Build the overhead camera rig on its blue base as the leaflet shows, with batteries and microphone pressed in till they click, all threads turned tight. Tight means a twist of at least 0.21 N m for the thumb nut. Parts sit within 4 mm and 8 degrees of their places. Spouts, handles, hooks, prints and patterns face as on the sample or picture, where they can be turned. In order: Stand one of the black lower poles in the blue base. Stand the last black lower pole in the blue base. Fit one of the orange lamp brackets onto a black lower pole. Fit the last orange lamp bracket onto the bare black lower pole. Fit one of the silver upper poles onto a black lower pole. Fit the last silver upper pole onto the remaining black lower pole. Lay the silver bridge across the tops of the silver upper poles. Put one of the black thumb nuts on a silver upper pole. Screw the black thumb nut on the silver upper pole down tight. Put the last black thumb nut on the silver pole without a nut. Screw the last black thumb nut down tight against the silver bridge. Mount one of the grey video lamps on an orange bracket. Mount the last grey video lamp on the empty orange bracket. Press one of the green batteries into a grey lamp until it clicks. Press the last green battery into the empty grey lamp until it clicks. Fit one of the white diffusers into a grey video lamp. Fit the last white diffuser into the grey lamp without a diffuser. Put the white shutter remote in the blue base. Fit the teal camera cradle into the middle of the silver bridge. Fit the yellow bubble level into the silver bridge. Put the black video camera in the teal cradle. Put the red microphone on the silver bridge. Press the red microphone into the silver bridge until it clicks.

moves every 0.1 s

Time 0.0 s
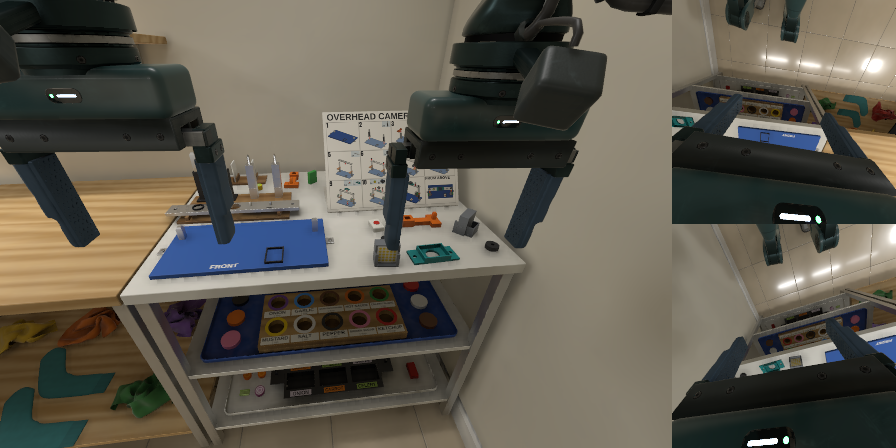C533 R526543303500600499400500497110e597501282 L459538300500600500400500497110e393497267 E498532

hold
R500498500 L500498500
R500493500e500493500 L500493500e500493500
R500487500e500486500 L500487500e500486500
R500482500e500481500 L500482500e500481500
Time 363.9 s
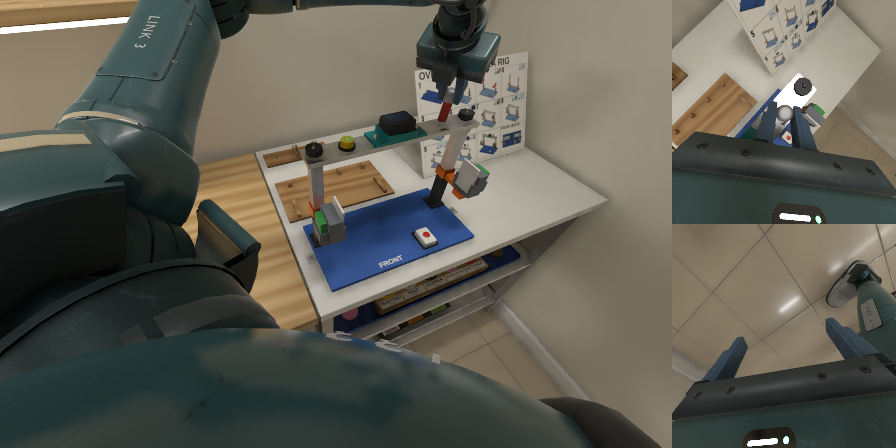C549 R580730190500600500400500505110e588601178 L555562382531585543579502439020e463515347 E543549

L498524500
L498526500
L498527501
hold
hold
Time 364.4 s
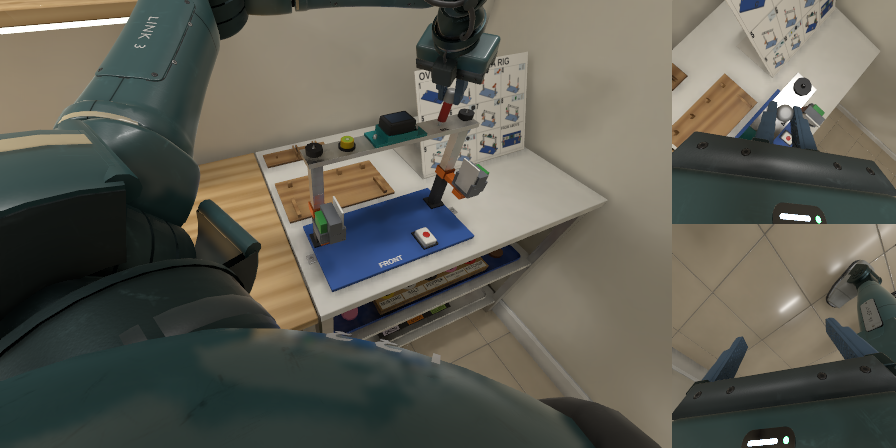C549 R580730191500600500400500505110e588601178 L555562382532584544579502439020e463515347 E543549

L498529501
L498531501
hold
hold
hold
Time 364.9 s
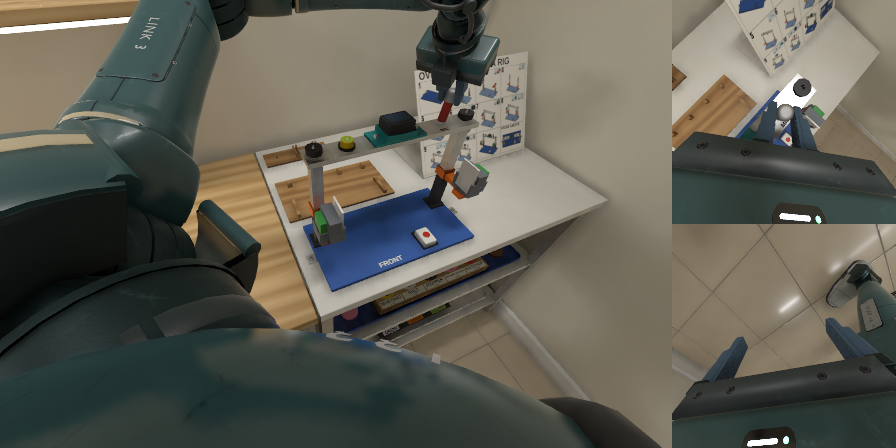C549 R580730191500600500400500505110e588601178 L555562382532584544579502439020e462515347 E543549

hold
L496525500
L496521500
L496516500
L496511499
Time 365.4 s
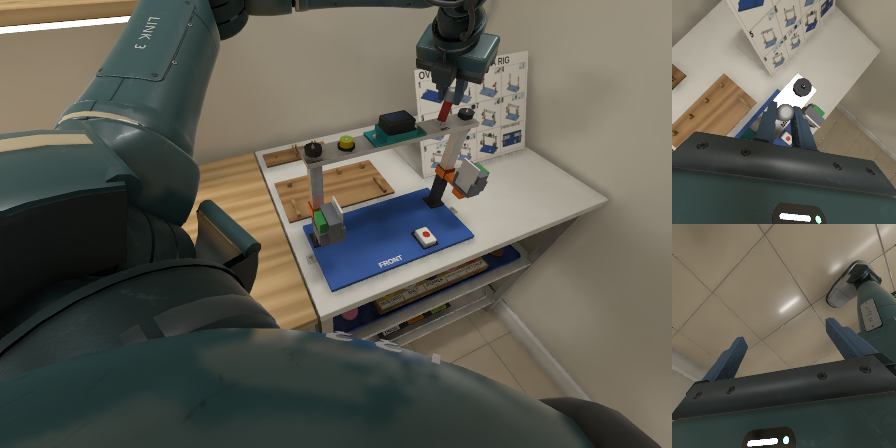C549 R580730190500600500400500505110e588601177 L555562382532584543579501439020e462515347 E543549

L497507499
L497504499
hold
hold
hold
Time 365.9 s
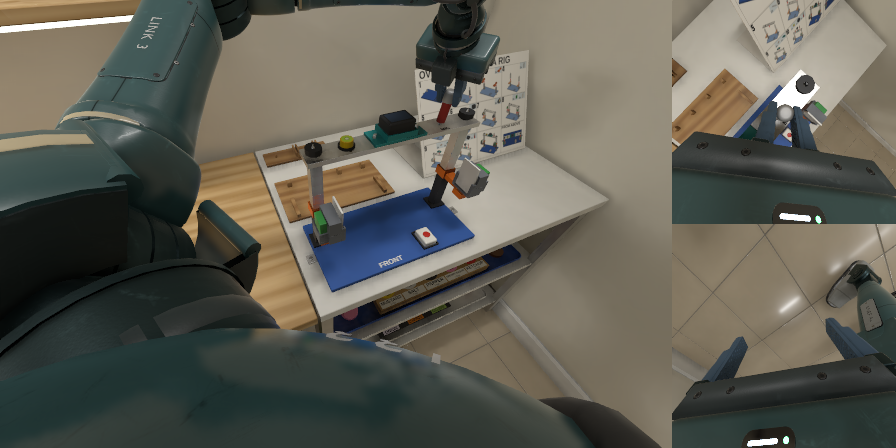C549 R580730190500600500400500505110e588601177 L554563382529587541579502439020e463515346 E543549

hold
hold
hold
L500500500500500500510
hold
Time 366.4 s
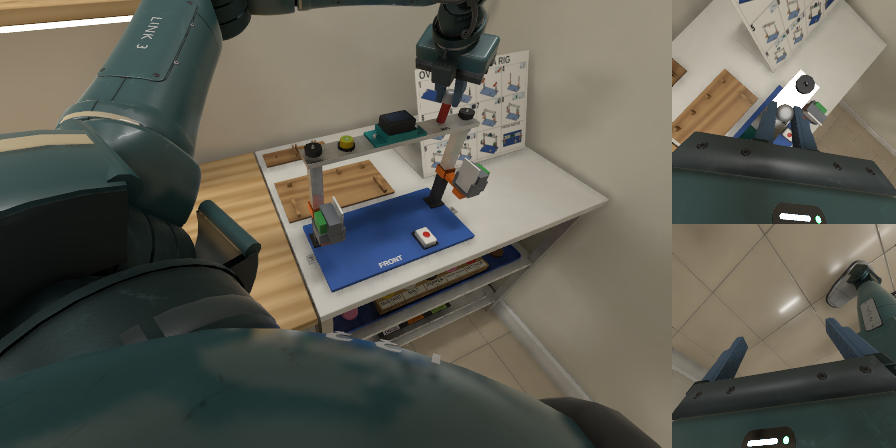C549 R580730190500600500400500505110e588601177 L554563381529587540579502439025e463515346 E543549

hold
hold
L500500500
L500496500e501496499
L500493500500500500470e501494498
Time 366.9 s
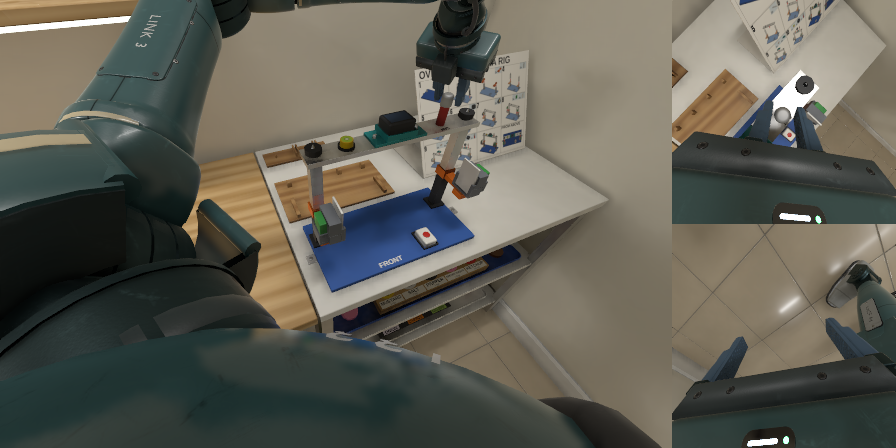C549 R580730190500600500400500505110e588601177 L554562381529587540579502439030e463515346 E543549

L500495500
hold
hold
hold
hold
L500504500
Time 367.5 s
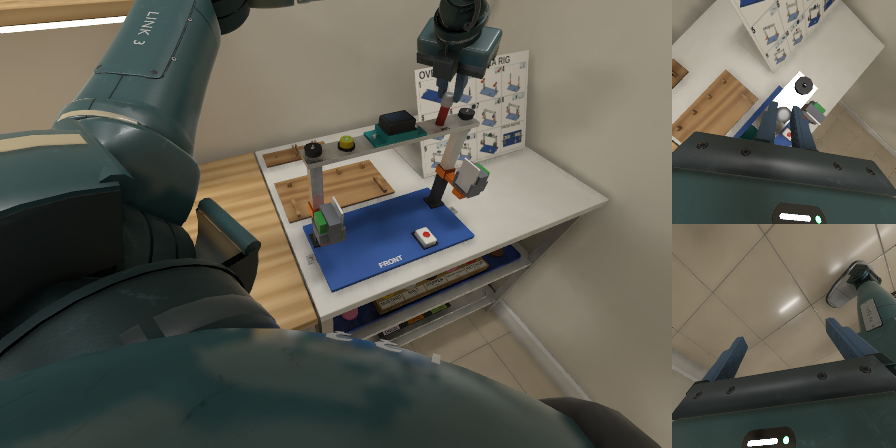C549 R580730190500600500400500505110e588601177 L554561382529587540579502439019e463514346 E543549

L500508500
L500511500
L500513500
L500514501
L500513501
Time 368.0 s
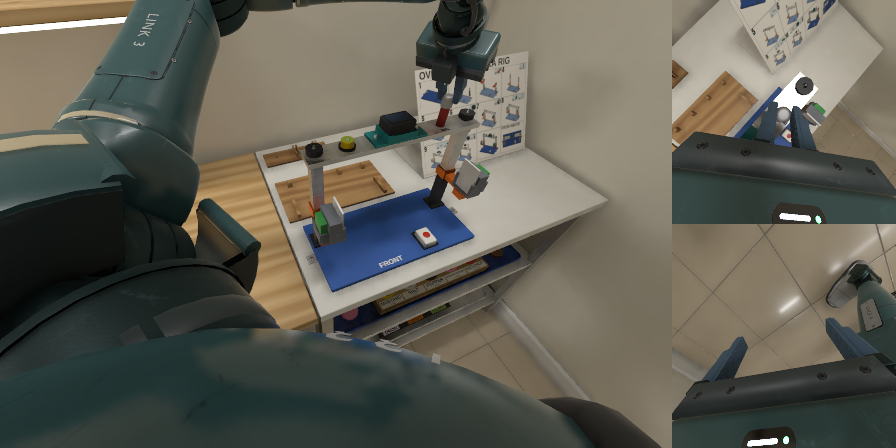C549 R580730190500600500400500505110e588601177 L554562382530586542579502439019e463514346 E543549

hold
hold
L500509500
L500506500
hold
L500505500
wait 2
L500501500500500500500
hold
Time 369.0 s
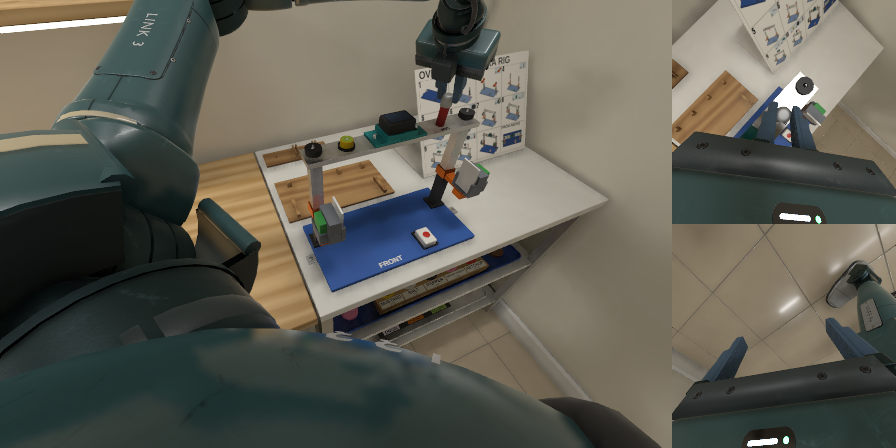C549 R580730190500600500400500505110e588601177 L554561382530586541579502439019e462514346 E543549

hold
hold
L500501500500500500517
hold
hold
hold
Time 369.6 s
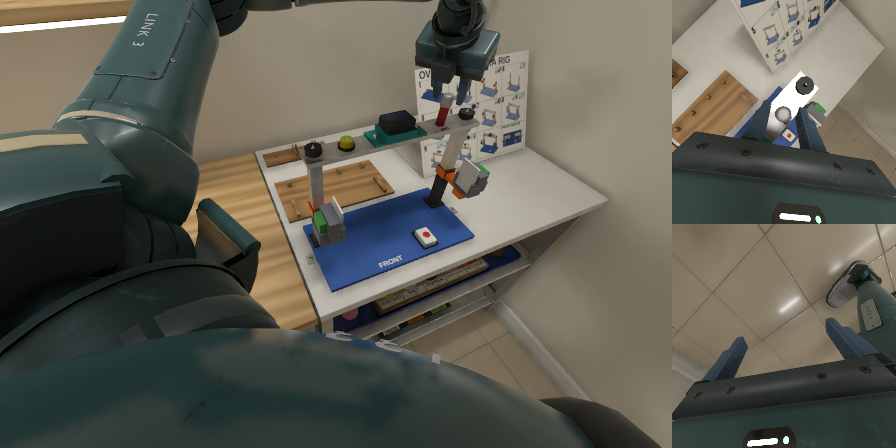C549 R580730190500600500400500505110e588601177 L554562382530586541579502439036e462514346 E543549

L499497499
L497492495499500501500
L495486491
L492481488
L487477484
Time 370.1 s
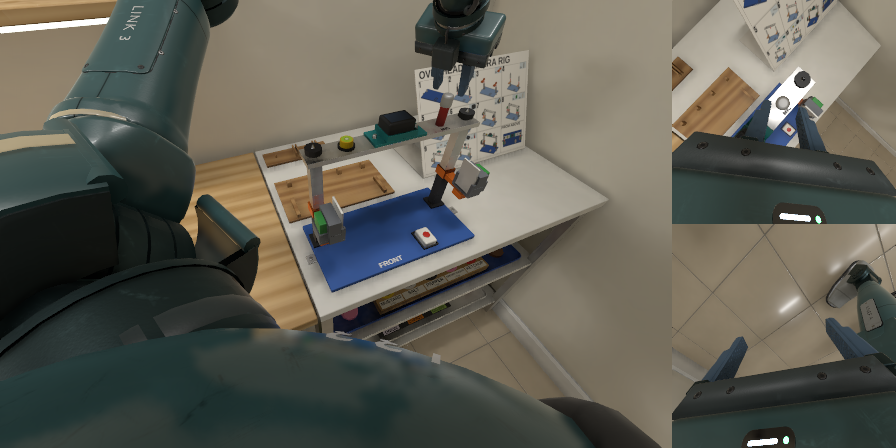C549 R580730190500600500400500505110e588601177 L550555377529587541579502439036e460512345 E543549

L480478476
L475481470500500501524
L472485468
L474491471e474496494
L480495479
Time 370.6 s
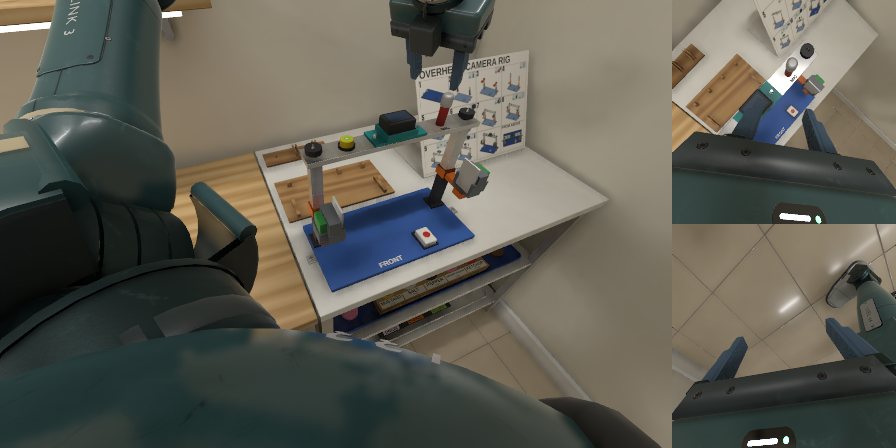C549 R580730190500600500400500505110e588601177 L537546362529587541579502439059e447508343 E543549

L488497487
L495499494
L499500498
L500500499500500500500
hold
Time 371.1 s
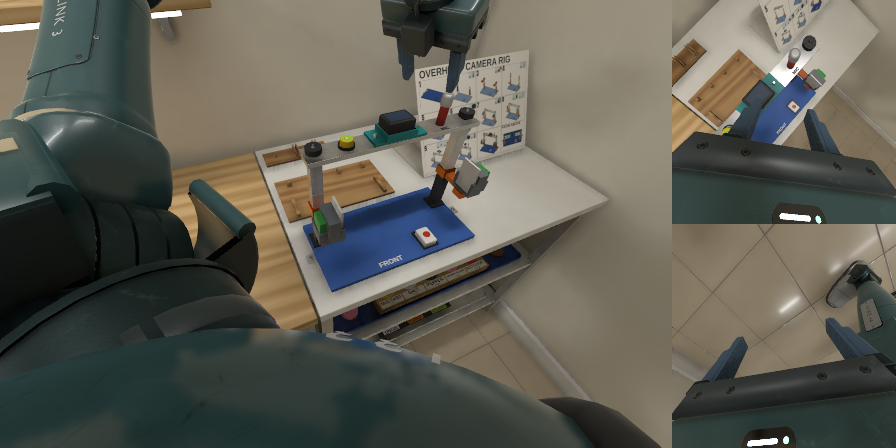C549 R580730190500600500400500505110e588601176 L535545359529587541579502439060e444508342 E543549

hold
hold
hold
hold
hold
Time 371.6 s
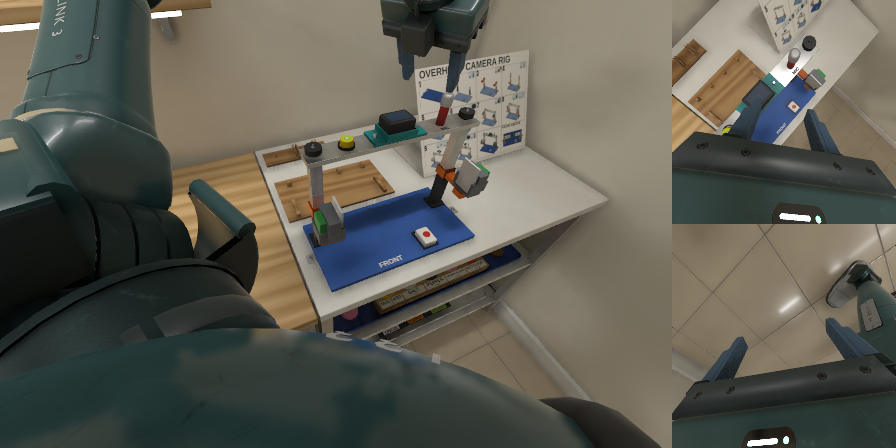C549 R580730190500600500400500505110e588601177 L535545359529587541579502439060e444508342 E543549

hold
hold
hold
hold
hold
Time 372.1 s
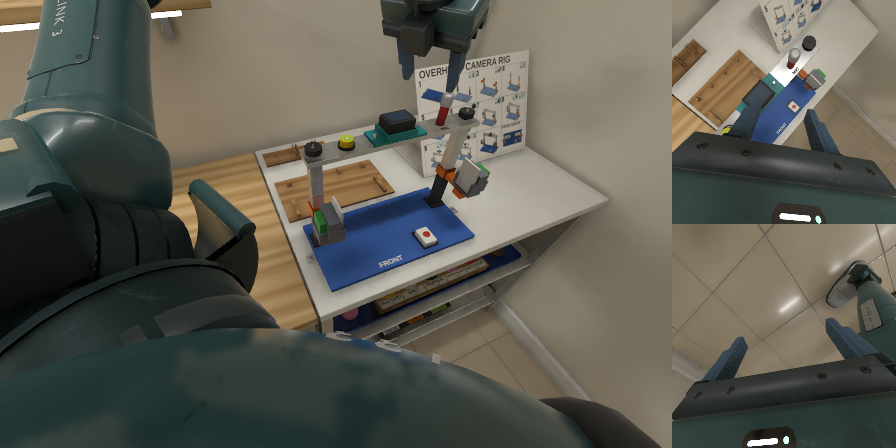C549 R580730190500600500400500505110e588601177 L535545359529587541579502439060e444508342 E543549

done
